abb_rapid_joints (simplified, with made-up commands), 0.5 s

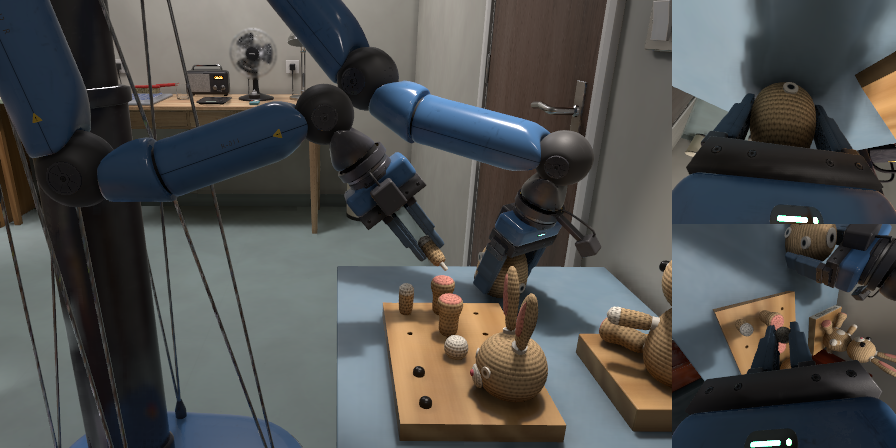R joints -38 7 102 -3 -70 88, 505 99 905, 52 34 -78, 59 52 62, 19. L joints 2 38 43 -9 -99 155, 566 268 807, -32 14 -94, -40 -92 0, 79. Torso joints 705. Base. Camera 794 -542 1188, -53 78 -34, 83 56 0
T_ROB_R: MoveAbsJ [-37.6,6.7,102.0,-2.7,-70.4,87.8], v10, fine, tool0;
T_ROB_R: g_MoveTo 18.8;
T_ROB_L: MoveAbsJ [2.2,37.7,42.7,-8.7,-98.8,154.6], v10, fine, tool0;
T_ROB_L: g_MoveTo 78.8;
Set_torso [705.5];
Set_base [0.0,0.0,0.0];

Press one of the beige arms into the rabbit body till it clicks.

T_ROB_R: MoveAbsJ [-45.0,7.4,97.5,-13.6,-63.5,55.9], v100, fine, tool0;
T_ROB_R: g_MoveTo 0.3;
T_ROB_L: MoveAbsJ [2.1,37.6,42.5,-8.8,-98.5,154.6], v10, fine, tool0;
T_ROB_L: g_MoveTo 69.2;
Set_base [-0.1,0.0,0.0];
